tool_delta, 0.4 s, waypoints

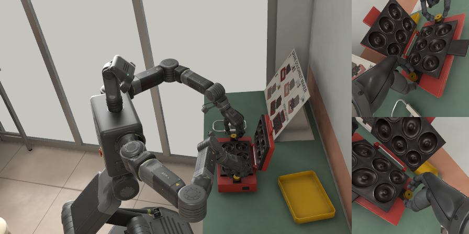R 96 1281 1165, 0 100 1, 100 0 5, 33, tips 15 23 124, 23 71 125, 6 70 125, -10 41 65, -21 39 59. L 111 1281 1421, 0 100 1, -74 -1 67, 33, tips 15 -23 124, 24 -70 126, 7 -71 125, -10 -40 65, -21 -39 59. Base. Camera 1372, -8 62 78, 99 12 0

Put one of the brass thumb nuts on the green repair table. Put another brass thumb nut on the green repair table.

R499500500500499581497t500503500i500497500m500497500r500499501l500500500 L500499499501501581496t500496500i500503500m500503500r500500501l500500500 B499500500
